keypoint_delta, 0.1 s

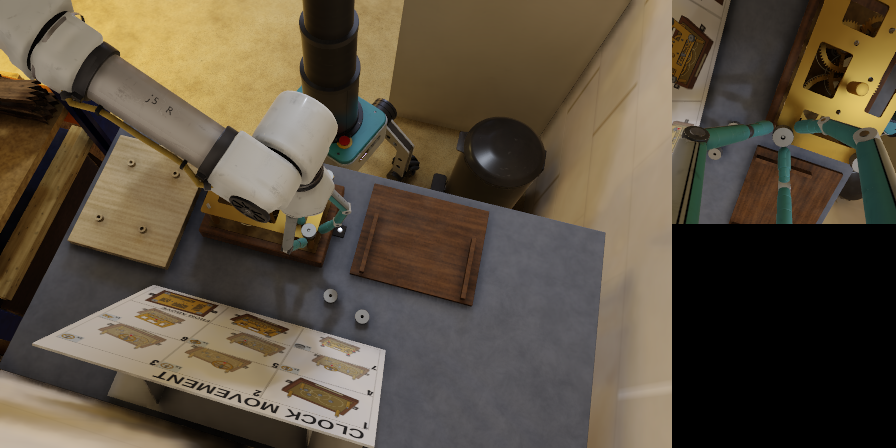R -46 784 312, 0 100 1, 42 -1 91, 30, tips 0 -21 199, 18 10 199, -19 11 200. Base. Camera 872, 0 93 38, 100 0 0

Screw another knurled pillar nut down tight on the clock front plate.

R500500500531500491470501507i500500500m500500500 B500500500
